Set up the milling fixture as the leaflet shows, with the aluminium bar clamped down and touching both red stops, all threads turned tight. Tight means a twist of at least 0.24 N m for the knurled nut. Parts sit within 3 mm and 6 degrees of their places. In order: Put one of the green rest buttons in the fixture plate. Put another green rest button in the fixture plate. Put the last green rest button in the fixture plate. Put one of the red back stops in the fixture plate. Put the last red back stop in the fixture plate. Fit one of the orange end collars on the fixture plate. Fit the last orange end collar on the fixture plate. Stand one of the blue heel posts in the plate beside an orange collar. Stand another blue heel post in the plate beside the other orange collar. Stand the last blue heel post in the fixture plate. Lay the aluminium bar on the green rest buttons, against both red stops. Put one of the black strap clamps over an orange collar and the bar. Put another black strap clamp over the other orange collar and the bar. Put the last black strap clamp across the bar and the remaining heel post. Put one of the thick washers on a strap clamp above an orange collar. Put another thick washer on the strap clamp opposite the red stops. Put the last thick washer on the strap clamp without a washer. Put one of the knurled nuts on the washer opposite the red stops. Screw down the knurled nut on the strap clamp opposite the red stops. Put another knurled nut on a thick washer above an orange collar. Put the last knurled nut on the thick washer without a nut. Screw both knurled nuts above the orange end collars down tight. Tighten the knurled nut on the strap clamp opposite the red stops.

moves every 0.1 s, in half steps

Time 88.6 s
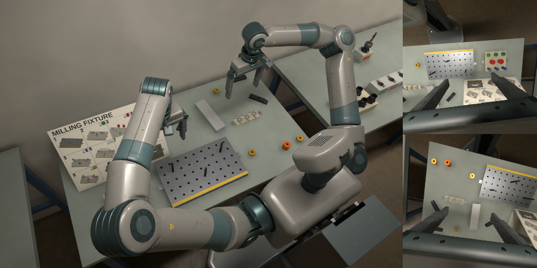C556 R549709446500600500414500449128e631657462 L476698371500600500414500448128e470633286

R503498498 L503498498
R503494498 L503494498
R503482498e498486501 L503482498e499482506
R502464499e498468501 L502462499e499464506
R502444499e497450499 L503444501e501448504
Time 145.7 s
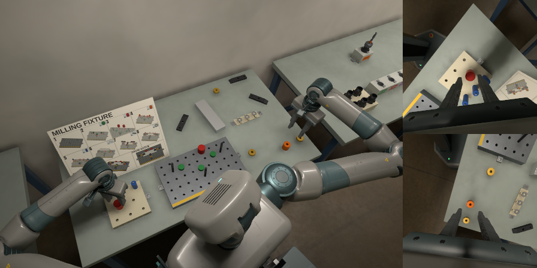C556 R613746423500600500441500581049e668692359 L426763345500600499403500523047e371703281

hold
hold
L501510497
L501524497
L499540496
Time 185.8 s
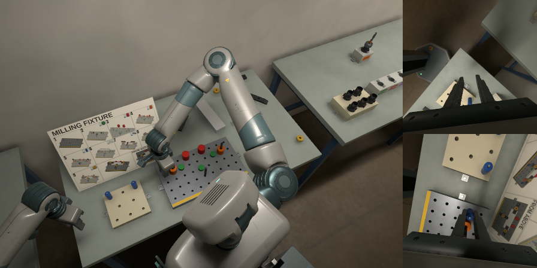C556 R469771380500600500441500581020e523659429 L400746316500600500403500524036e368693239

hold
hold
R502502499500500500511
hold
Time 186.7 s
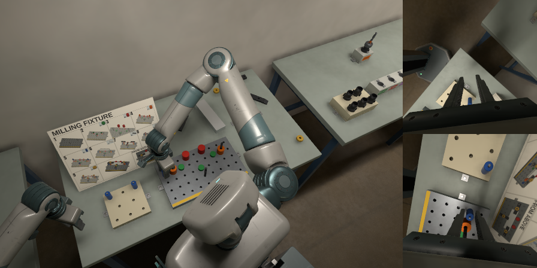C556 R469771380500600500441500581031e523659429 L400746316500600500403500523036e368693239

R495442496
R483422489500500500503
R452424475e473456470
R416438457e437466456
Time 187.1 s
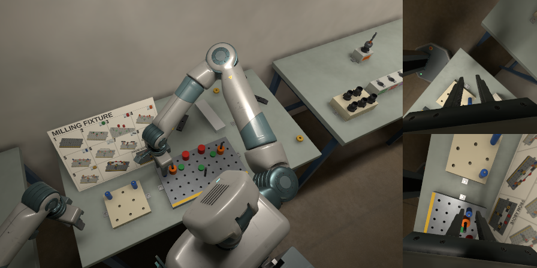C556 R466761379500600500441500581034e523653427 L400746316500600500403500524036e368693239

R386464441e401488441
R373484436e388506438
R384502438
R407512451
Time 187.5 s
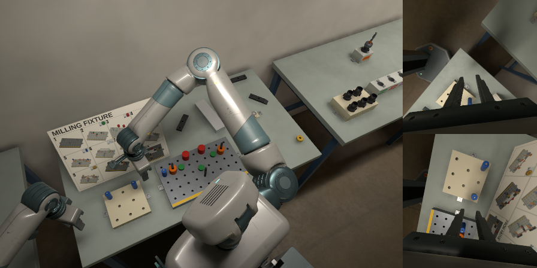C556 R450757371501600500441500581034e507652417 L399746316500600500403500523036e368693239

R443520469
R473524485
R492520496
R500512500499500503500
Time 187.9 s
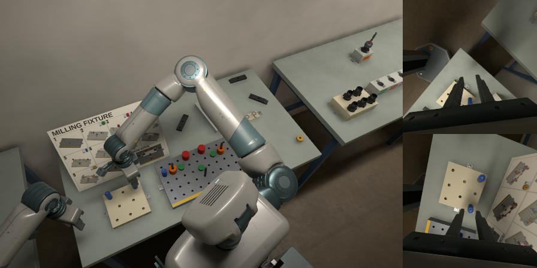C556 R440760366501600500441500581034e499656413 L400746316500600500403500524036e368693239

hold
hold
hold
R502512499
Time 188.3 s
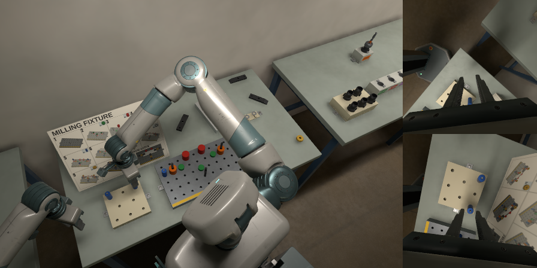C556 R439761366500600500441500581034e499656413 L400746316500600500403500523036e368693239

R500526500
R500542500
R500550500
R502546499
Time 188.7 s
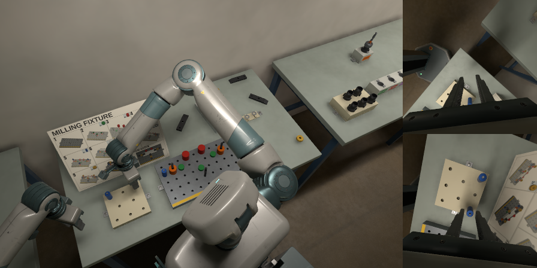C556 R439768366500600500441500581034e498660413 L399746316500600500403500523036e368693239

R502536499
R504522499
R503512501
hold
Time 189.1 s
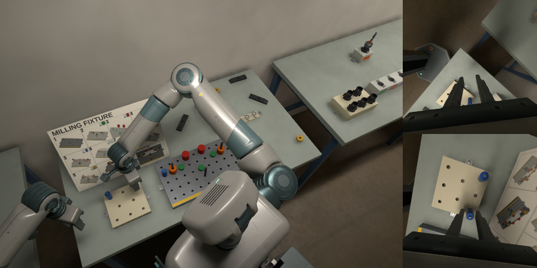C556 R439772366500600500441500581034e496663413 L400746316500600500403500523036e368693239

hold
hold
R503498498500500500465
hold
hold
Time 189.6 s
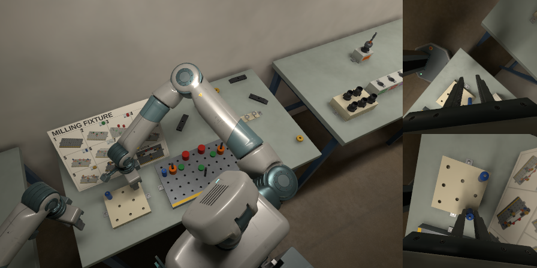C556 R439772366500600500441500581021e496664413 L400746316500600500403500524036e368693239

hold
hold
hold
R502484499e501490497
R503464501e506480498
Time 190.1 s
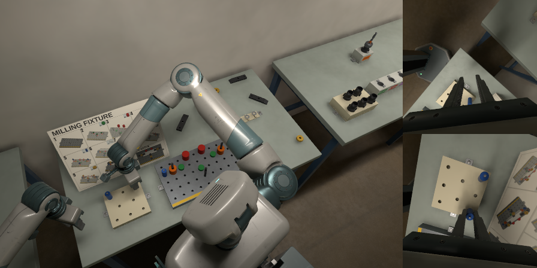C556 R439771366500600500441500581020e496663413 L399746316500600500403500524036e368693239

R506430501e520456501
R516398506e535440505
R536376517e560424515
R561370529e584422525
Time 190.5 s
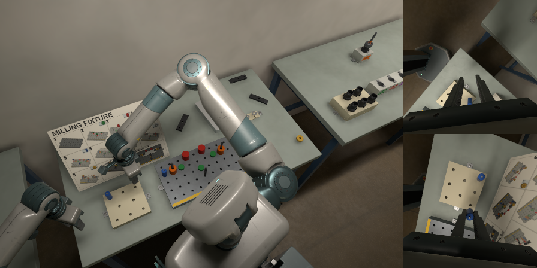C556 R441758366500600500441500581020e501654414 L399746316500600500403500523036e368693239

R592388544e609430540
R617412556e627446550
R635444566e640466558
R645468569e648484560
